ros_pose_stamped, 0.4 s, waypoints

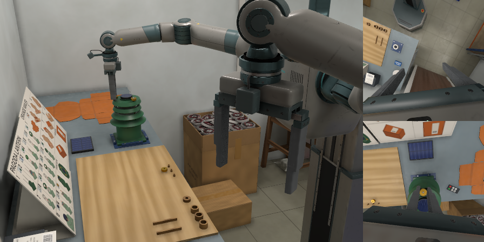R 622 -682 229, 0 0 -100, -20 -98 0, 22. L 478 477 438, 0 0 -100, -54 84 0, 128. Base. Camera 748 1001 770, -24 -90 -38, -96 26 -2
right_pose: {position: {x: 0.6221, y: -0.6824, z: 0.2292}, orientation: {x: -0.995, y: 0.100, z: 0.001, w: 0.000}}
right_gripper: {position: 0.0224}
left_pose: {position: {x: 0.4780, y: 0.4766, z: 0.4382}, orientation: {x: -0.284, y: 0.959, z: -0.001, w: 0.002}}
left_gripper: {position: 0.1280}
base: {forward: 0.0000, left: 0.0000, turn_left: 0.000}

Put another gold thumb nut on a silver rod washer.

right_pose: {position: {x: 0.6197, y: -0.6843, z: 0.2288}, orientation: {x: -0.902, y: 0.431, z: 0.001, w: 0.001}}
right_gripper: {position: 0.0000}
left_pose: {position: {x: 0.4781, y: 0.4764, z: 0.4382}, orientation: {x: -0.281, y: 0.960, z: -0.002, w: -0.002}}
base: {forward: -0.0006, left: 0.0000, turn_left: 0.000}
